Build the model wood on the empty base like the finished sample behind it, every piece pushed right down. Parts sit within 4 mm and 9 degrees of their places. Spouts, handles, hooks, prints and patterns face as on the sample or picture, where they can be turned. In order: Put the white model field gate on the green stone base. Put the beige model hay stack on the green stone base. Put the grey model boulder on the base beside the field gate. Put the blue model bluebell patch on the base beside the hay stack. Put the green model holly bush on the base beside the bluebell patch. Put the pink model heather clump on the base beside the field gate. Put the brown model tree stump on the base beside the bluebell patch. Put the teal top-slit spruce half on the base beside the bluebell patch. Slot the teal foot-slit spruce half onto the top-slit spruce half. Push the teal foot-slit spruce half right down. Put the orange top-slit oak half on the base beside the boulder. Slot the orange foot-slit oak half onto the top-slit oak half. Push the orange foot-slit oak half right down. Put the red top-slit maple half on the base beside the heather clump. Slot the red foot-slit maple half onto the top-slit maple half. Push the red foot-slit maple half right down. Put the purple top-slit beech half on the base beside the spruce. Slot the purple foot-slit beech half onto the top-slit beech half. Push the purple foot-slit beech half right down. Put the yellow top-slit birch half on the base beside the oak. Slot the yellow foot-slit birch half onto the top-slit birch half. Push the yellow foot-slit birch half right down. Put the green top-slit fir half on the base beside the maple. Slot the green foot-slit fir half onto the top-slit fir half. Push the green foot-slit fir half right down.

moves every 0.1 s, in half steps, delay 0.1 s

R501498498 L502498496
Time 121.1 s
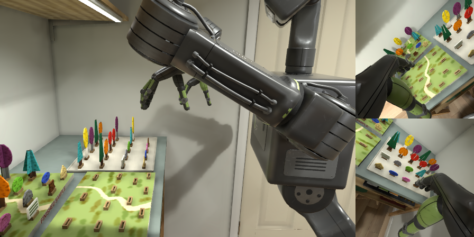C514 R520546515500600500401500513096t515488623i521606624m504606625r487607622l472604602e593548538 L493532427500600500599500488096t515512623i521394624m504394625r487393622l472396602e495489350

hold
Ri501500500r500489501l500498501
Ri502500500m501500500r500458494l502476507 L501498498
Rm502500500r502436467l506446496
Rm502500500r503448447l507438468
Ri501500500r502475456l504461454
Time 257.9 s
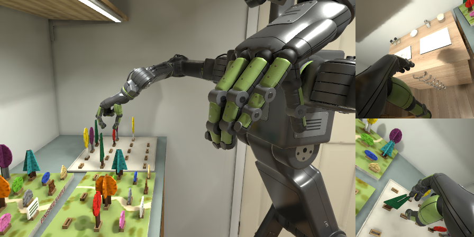C514 R435564489487599506401487500026t515526625i524567625m506567626r490540566l479539559e507511550 L525517316499600500593501537096t515512623i521394624m504394625r487393622l472396602e610508303

R482498606496496500500
R480498605
R480498605497498501500
R481500604497498503500e553516513
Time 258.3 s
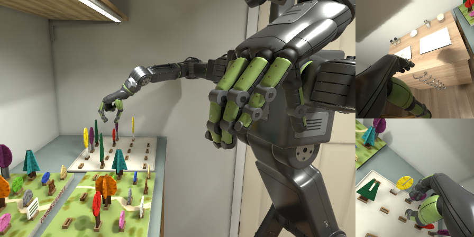C514 R431564512487599504401487498026t515526625i524567625m506567626r490540566l479539559e522514556 L525517316499600500593501537096t515512623i521394624m504394625r487393622l472396602e610508303

R483504604496498500500
R481512604497498501500
R482524602497498501500
R483538589497498501500
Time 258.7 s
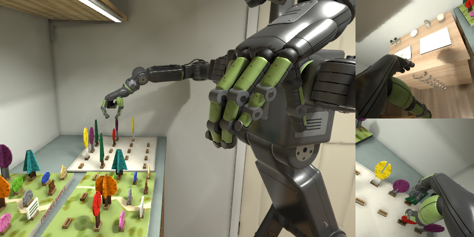C514 R427567534486599501401486497026t515526625i524567625m506567626r490540566l479539559e529515558 L525517316499600500593501537096t515512623i521394624m504394625r487393622l472396602e610508303

R488552574497498501500
R493552543
R498544519
R501524503
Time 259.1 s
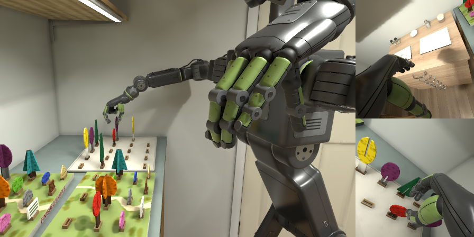C514 R425578545486599499401486496026t515526625i524567625m506567626r490540566l479539559e528515558 L525517317499600500593501537096t515512623i521394624m504394625r487393622l472396602e610508303

hold
hold
hold
hold
hold
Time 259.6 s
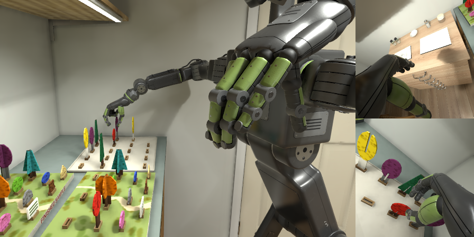C514 R425579545486599499401486496026t515526625i524567625m506567626r490540566l479539559e528515558 L525517316499600500593501537096t515512623i521394624m504394625r487393622l472396602e610508303

R501498498
R500498496
hold
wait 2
R505510498500498500500t500506500i500496501m500494500
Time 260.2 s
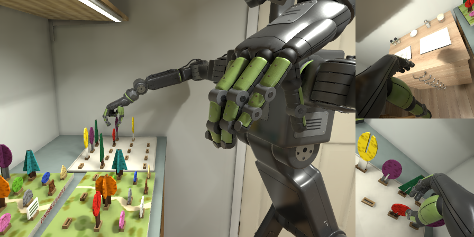C514 R425579544486599499401486496026t515526625i524567625m506567626r490540566l479539559e527515558 L525517316499600500593501537096t515512623i521394624m504394625r487393622l472396602e610508303

R507524499500496500500e503506499
R505528498t500506500i500495500m500494500
R503524499t500506500i500493500m500494500
R503520499t500505500i500493500m500494500
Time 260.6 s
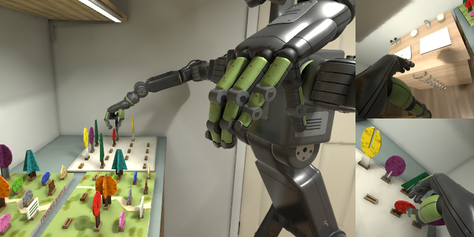C514 R426584544486599499401486494015t515532625i524563626m506561626r490540566l479539559e527515557 L525517316499600500593501537096t515512623i521394624m504394625r487393622l472396602e610508303

R500512500t500506500i500494500m500494500
R500504500t500506499i500493499m500494499
Rt500506499i500493499m500494499
R503500499t500507497i499496498m500496498
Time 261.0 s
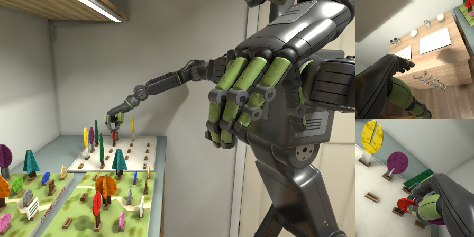C514 R426587544486599499401486494002t515538625i524555626m506554626r490540566l479539559e526515557 L525517316499600500593501537096t515512623i521394624m504394625r487393622l472396602e610508303

Rt502523490i497490495m499490494r500501498l500500498
Rt505537480i495484492m498484490r500500497
R500496500t506540476i495481491m498481488l501500497
R501480498r500500497
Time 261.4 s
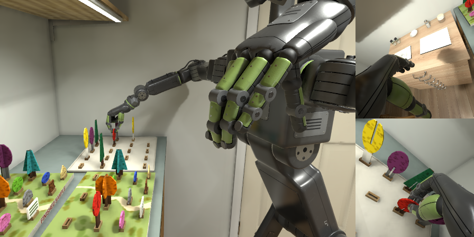C514 R426587544486599499401486494000t515541624i521554625m507553625r490540564l478539557e526515557 L525517316499600500593501537096t515512623i521394624m504394625r487393622l472396602e610508303

R502460496500498500500t506538478i498480490r500500497l501501498
R502434490500492500500l501501498
R505416480500486500500r500500497l500500498
R508410458500480500500i495481490l500500498
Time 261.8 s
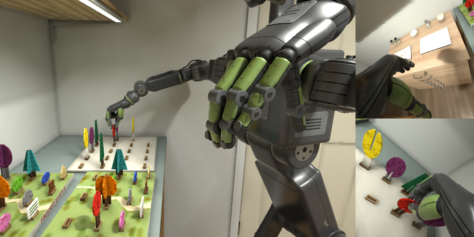C514 R426577543486599499401486490000t515541624i524554625m506553625r490540561l479540555e529515558 L525517316499600500593501537096t515512623i521394624m504394625r487393622l472396602e610508303

R512414440500476500500
R514426421500474500500r500501497l500501498e498504499
R517438411500474500500e490504498
R518452403500474500500e484498497
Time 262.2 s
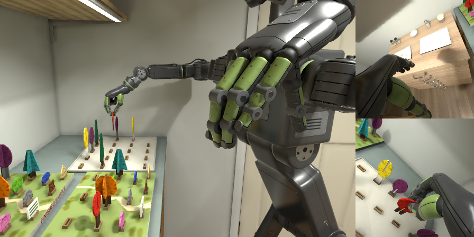C514 R428561529487599496405486473000t515541624i524553625m506553625r491541558l479541552e530516558 L525517316499600500593501537096t515512623i521394624m504394625r487393622l472396602e610508303

R518462398498472499500e474494495
R520472395499472497500r499501499l500501499e470494493
R520478395501472498500e465494490
R520482395500472500500
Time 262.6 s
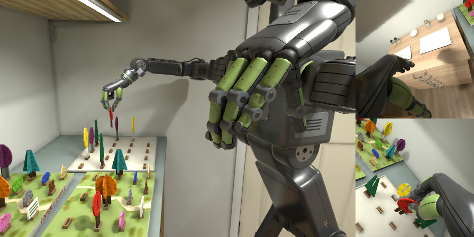C514 R432553507488599494412487455000t515541624i524553625m506553625r490542556l478541551e523514557 L525517316499600500593501537096t515512623i521394624m504394625r487393622l472396602e610508303

R520488395498470499500
R520490395498470499500
R520492395500470500500
R521494393500468500500
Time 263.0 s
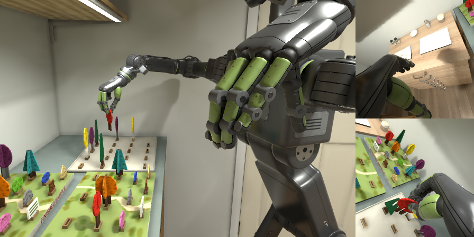C514 R436551484490599492424487436000t515541624i524553625m506553625r490542556l478542551e513511553 L525517316499600500593501537096t515512623i521394624m504394625r487393622l472396602e610508303

R521496393498468499500
R520498395498470499500
R520498395500470500500
R522500395500470500500e435476450
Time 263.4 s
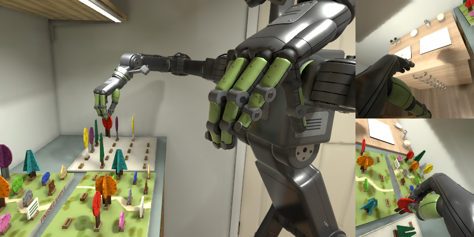C514 R440551461493599490440487421000t515541624i524553625m506553625r490542556l478542551e499509545 L525517316499600500593501537096t515512623i521394624m504394625r487393622l472396602e610508303

R522498395498470499500e434478443
R520496395497472501500e437482440
R520498395498472499500
R522498395500472500500
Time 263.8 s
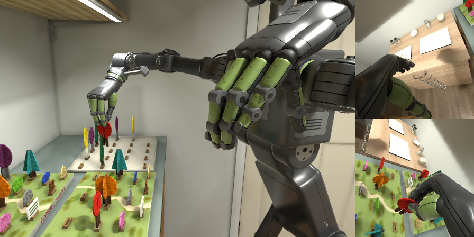C514 R444551437495599488459487410000t515541624i524553625m506553625r490542556l478542551e485504531 L525517316499600500593501537096t515512623i521394624m504394625r487393622l472396602e610508303

R522498395500472500500
R519498396499472502500
R519498396497472501500e453496410
R520498395497474501500e459494406
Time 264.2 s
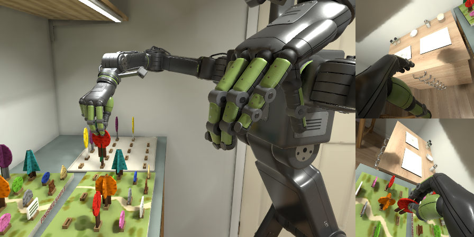C514 R448551414498599488479488403000t515541624i524553625m506553625r490542556l478542551e473503513 L525517316499600500593501537096t515512623i521394624m504394625r487393622l472396602e610508303

R522498395500476500500e465498400
R520502399500478500500e472508403
R518506409498480499500e479514407
R511516437497486501500
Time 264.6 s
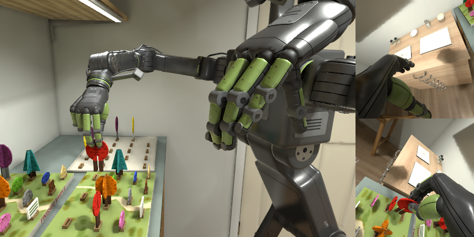C514 R452551391501599488497488401000t515541624i524553625m506553625r490542556l478542551e467504492 L525517316499600500593501537096t515512623i521394624m504394625r487393622l472396602e610508303

R506522468497492501500
R504516491
hold
hold
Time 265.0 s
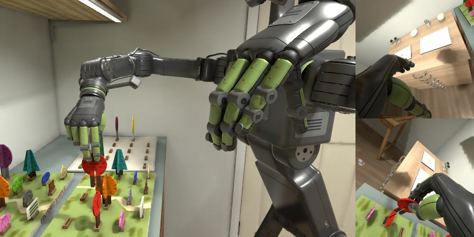C514 R453555384502599487502487401000t515541624i524553625m506553625r490542556l478542551e466507488 L525517316499600500593501537096t515512623i521394624m504394625r487393622l472396602e610508303

Rt505537478r500501500
hold
hold
hold
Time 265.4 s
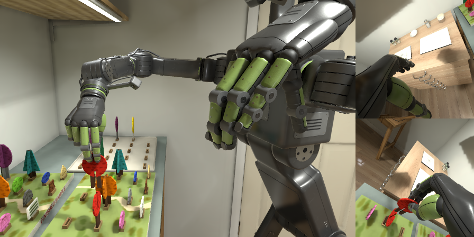C514 R453555384501599487502487401000t515541624i524553625m506553625r490542556l478542551e466507488 L525517316499600500593501537096t515512623i521394624m504394625r487393622l472396602e610508303

R499496506
hold
R502498505
hold
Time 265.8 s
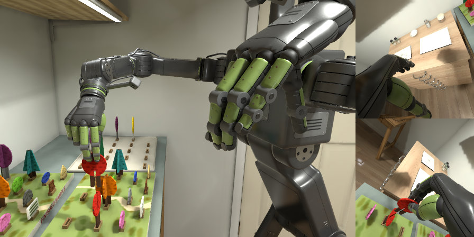C514 R453555385502599487502487401000t515541624i524553625m506553625r490543556l478542551e466507488 L525517316499600500593501537096t515512623i521394624m504394625r487393622l472396602e610508303

hold
R503504503502502501500
R502510505503504503500
R503512503
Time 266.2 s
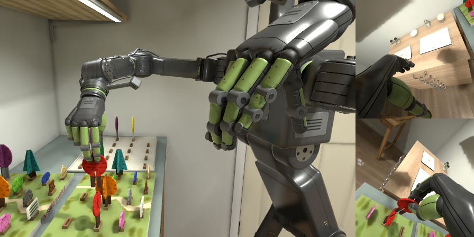C514 R453556385501599488501488401000t515541624i524553625m506553625r490543556l478542551e466506488 L525517316499600500593501537096t515512623i521394624m504394625r487393622l472396602e610508303

R501512503
R501514503
R501516503
R503520503
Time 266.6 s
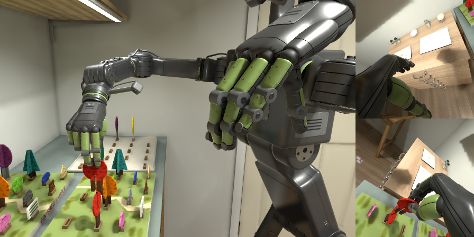C514 R453559385500599488501488401000t515541624i524553625m506553625r490543556l478542551e466508488 L525517316499600500593501537096t515512623i521394624m504394625r487393622l472396602e610508303

R503524503
R502536505
R500550504e498518495
R500560504
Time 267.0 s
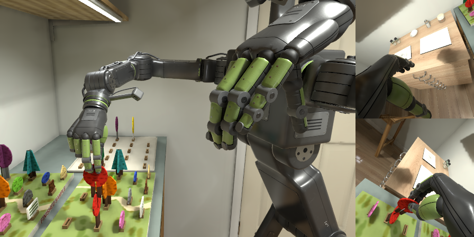C514 R453565385500599488501488401000t515541624i524553625m506553625r490543556l478542551e466511488 L525517316499600500593501537096t515512623i521394624m504394625r487393622l472396602e610508303

R501558503
R501544503
R502528505
hold
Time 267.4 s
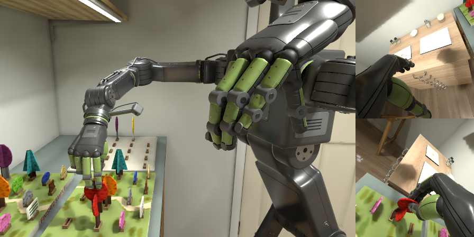C514 R453574385500599488501488401000t515541624i524553625m506553625r490543556l478542551e466515487 L525517316499600500593501537096t515512623i521394624m504394625r487393622l472396602e610508303

Rt504536479m498480488
hold
R501504503
Rt503529486i497486493m498485491
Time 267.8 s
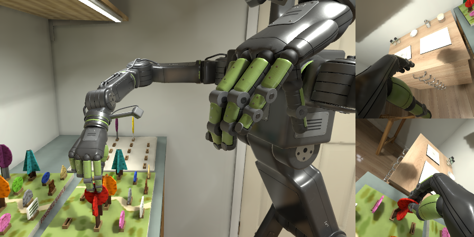C514 R453575385500599488501488401000t515541624i524553625m507553625r490543556l478542551e466515487 L525517316499600500593501537096t515512623i521394624m504394625r487393622l472396602e610508303

R501502503t501510496i499495498m499494497
R500498504t500499500i500501500m499501500
Rt500497500i499504500m499503500
R503494503t500496500i500505500m500505500
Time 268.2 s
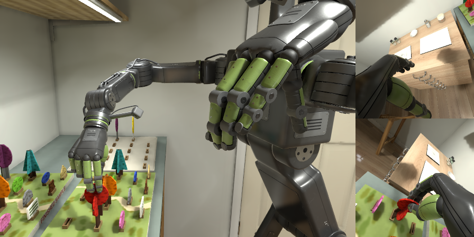C514 R453575385500599488501488401001t515539624i524555625m506555625r490543556l478542551e466515487 L525517316499600500593501537096t515512623i521394624m504394625r487393622l472396602e610508303

R503484503t500487500i501514500m500514500r500499502l501498502
R500472504i500511500m500512500r500498506l501497503
R499470511497502505500t500491500m500508500r500500505l500499504
R498474519498502510500t500497500i499502500m500501500r500499503l500499503
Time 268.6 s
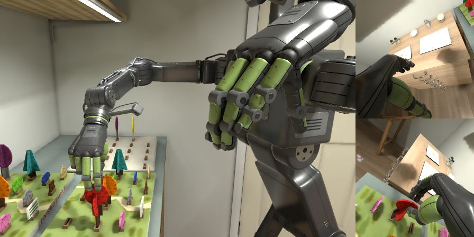C514 R453571385499599488501488401025t515527624i524567625m506567625r490541560l479539553e466513488 L525517316499600500593501537096t515512623i521394624m504394625r487393622l472396602e610508303

R495484524499502513500r500500502
R493494525499502513500r500500502l500500502
R497498516498502508500r500500503l500500502
R499498506498500504500
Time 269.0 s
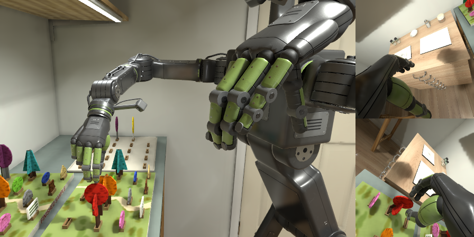C514 R451569390490599487500487401026t515526624i524568625m506567625r490541563l478539556e467510493 L525517316499600500593501537096t515512623i521394624m504394625r487393622l472396602e610508303

R501498503r500500502l501500502
Rr500500502
Rl501500502
R503504503r500499501
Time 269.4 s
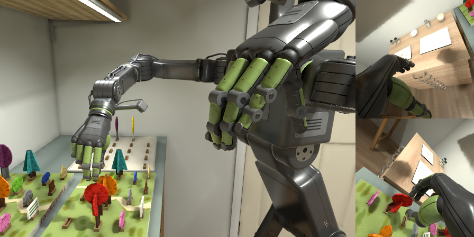C514 R451569390490598486500486401026t515526624i524568625m506567625r490541566l479539559e467510493 L525517316499600500593501537096t515512623i521394624m504394625r487393622l472396602e610508303

R500508504l500500501e500496496
R500516504e499502497
R501520503
R503526503
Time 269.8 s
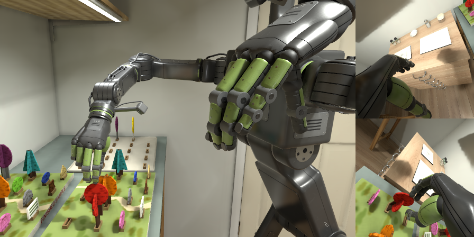C514 R451571390489598486501486401026t515526624i524567625m506567625r490540566l479539560e467511493 L525517316499600500593501537096t515512623i521394624m504394625r487393622l472396602e610508303

R500532504i500500501
R499532506
R499530506
R500522504
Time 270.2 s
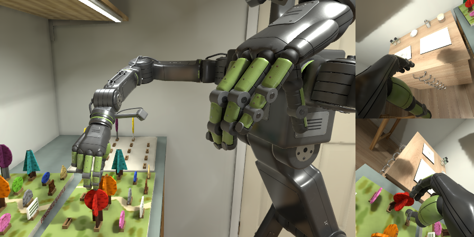C514 R451576390490598485501485401026t515526624i523567625m506567625r490540566l479539560e467514493 L525517316499600500593501537096t515512623i521394624m504394625r487393622l472396602e610508303

hold
hold
R502502505
R502494505i501501501
R500478509503502499500i501501501
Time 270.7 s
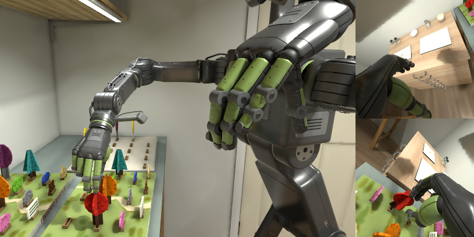C514 R451577390490598486501486401026t515526624i523567625m506567625r490540566l479539560e467514493 L525517316499600500593501537096t515512623i521394624m504394625r487393622l472396602e610508303

R499460517500506500500
R496450547500512500500i500500499e510466546
R494452576498518499500e519466575
R488464598498520499500e527478585
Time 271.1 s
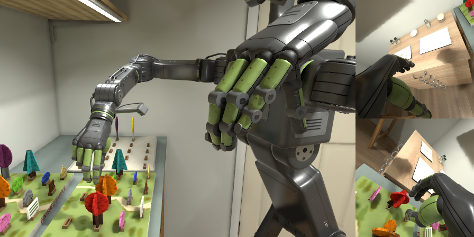C514 R450569396489599487494486401026t515526624i524567626m506567625r490540566l479539560e469508502 L525517316499600500593501537096t515512623i521394624m504394625r487393622l472396602e610508303

R485480605499522497500e534490588
R485492610499524497500
R485494610499524497500
R485498610501526498500
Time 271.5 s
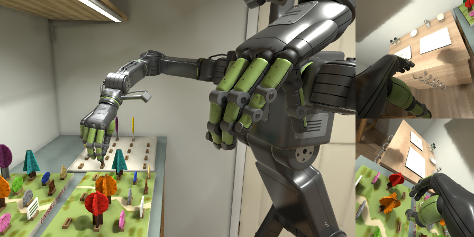C514 R446565419488598487477485404026t515526624i524568625m506567625r490540566l479539560e478507523 L525517316499600500593501537096t515512623i521394624m504394625r487393622l472396602e610508303

R483498609500526500500
R484498607498526499500e561506572
R486498608499528497500e566506568
R486498608499528497500e569506560
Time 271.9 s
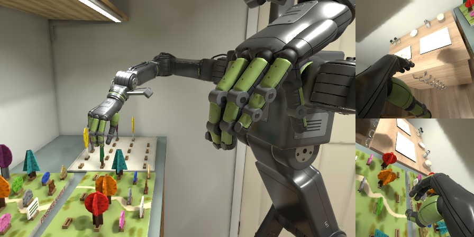C514 R443565442486598489459484410026t515526624i524568625m506567625r490540566l479539560e492509539 L525516316499600500593501537096t515512623i521394624m504394625r487393622l472396602e610507303

R485500610499528497500
R484498607499528497500
R483498609501528498500
R484498607500528500500
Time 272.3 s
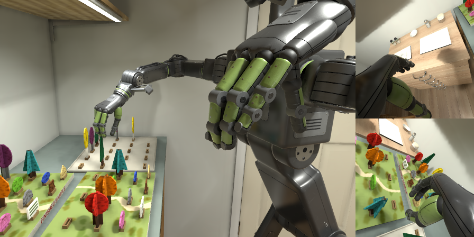C514 R439565466486599491440484421026t515526624i524568625m506567625r490540566l479539560e507512550 L525517316499600500593501537096t515512623i521394624m504394625r487393622l472396602e610508303

R484498607498530499500
R484498607499530497500
R484498607499528497500
R484498607500528500500e552510515
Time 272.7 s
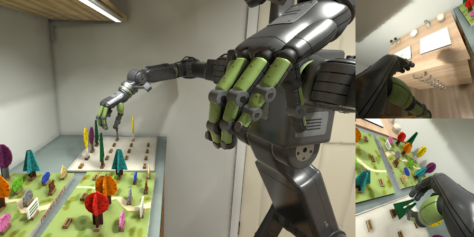C514 R436565489486599493425484436026t515526624i524568625m506567625r490540566l479539560e520513556 L525517316499600500593501537096t515512623i521394624m504394625r487393622l472396602e610508303

R483498609500530500500e547514513
R484498607499528497500
R484500607499528497500
R484498607500528500500
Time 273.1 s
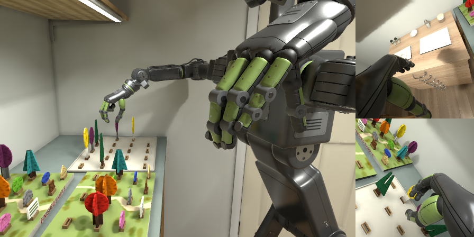C514 R432565513486599495413485454026t515526624i524568625m506567625r490540566l479539560e529515558 L525517316499600500593501537096t515512623i521394624m504394625r487393622l472396602e610508303

R484498607500526500500
R482498606499526497500e513506501
R481498608499526497500e506506501
R483498609500524500500e500504500
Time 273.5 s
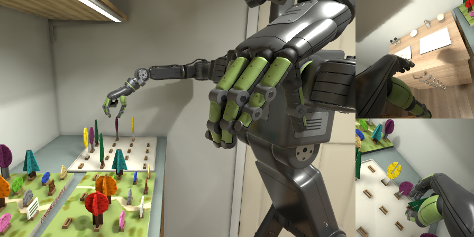C514 R429565536486599496405486472026t515526624i524568625m506567625r490540566l479539560e532516558 L525516316499600500593501537096t515512623i521394624m504394625r487393622l472396602e610508303

R484500607500524500500e494500499
R484500603500522500500e486500498
R483506594501520498500e485500495
R490516566501514498500
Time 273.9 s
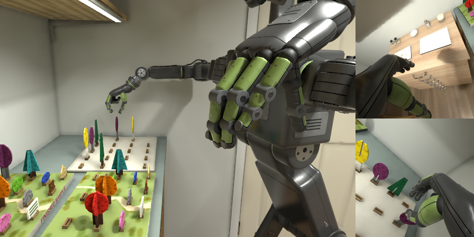C514 R426565559486599498402486488026t515526624i524568625m506567625r490540566l479539560e529516558 L525517316499600500593501537096t515512623i521394624m504394625r487393622l472396602e610508303

R494524537500508500500
R500516515502504501500
hold
hold
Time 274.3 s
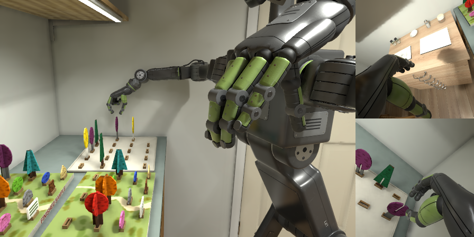C514 R424570567487599499401487494026t515526624i524568625m506567625r490540566l479539560e528516558 L525517317499600500593501537096t515512623i521394624m504394625r487393622l472396602e610508303

hold
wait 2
R500498496
R501498494
hold
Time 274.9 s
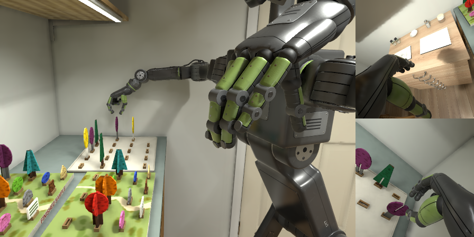C514 R424569566486599499401486494026t515526624i524568625m506567625r490540566l479539560e528516558 L525517316499600500593501537096t515512623i521394624m504394625r487393622l472396602e610508303

hold
hold
R503512499t500504500i499496500m500495500
R505526498500502500500
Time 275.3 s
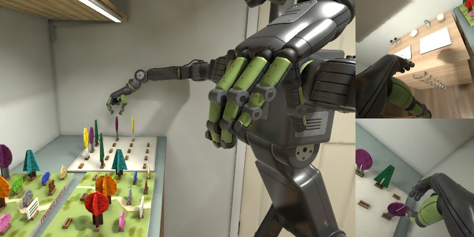C514 R424570566486599499401486494025t515527624i524567625m507566625r490540566l479539560e528516558 L525517316499600500593501537096t515512623i521394624m504394625r487393622l472396602e610508303

R503532497i500496500m500495500
R501530498t500503500i500496500m500495500
R500522500t500503500i500496500m500495500
R501512498i500496500m500495500
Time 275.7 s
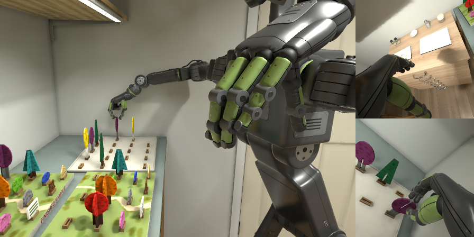C514 R425577566486599499401486495014t515531624i524562625m507559625r490540566l479539560e527516557 L525517316499600500593501537096t515512623i521394624m504394625r487393622l472396602e610508303

R503506499t500503500i500496500m500495500
Rt500503500i500496500m500495500
R501498498t500503500i500495500m500495500
Rt500504500i500495500m500495500
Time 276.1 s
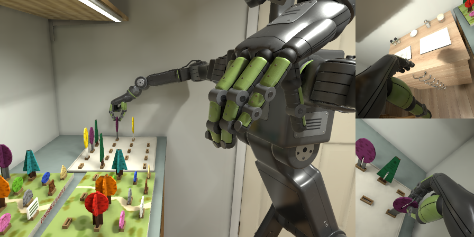C514 R425578566486599499401486495006t515534624i524557625m507553626r490540566l479539560e527516557 L525517316499600500593501537096t515512623i521394624m504394625r487393622l472396602e610508303

R501498498i500495500m500497500
R501494498t500499500m500499499
R503480499t501514495i498494497m499492495r500500498l500500499
R503458499t503530486i497488493m498485491r500500497l500500497
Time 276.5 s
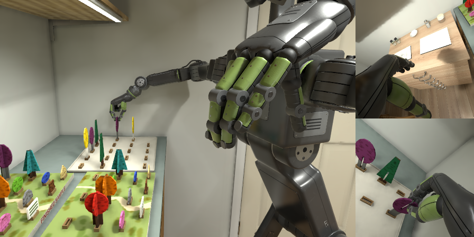C514 R425577566486599499401486495001t515536624i523552625m507551625r490540566l479539560e527516558 L525517316499600500593501537096t515512623i521394624m504394625r487393622l472396602e610508303

R503430495t505540478i496483490m498481488l501500497
R502408486t505537479r500500497
R503398475t505537479i496482491m498481488r500500497l501501498
R504398462l501500498
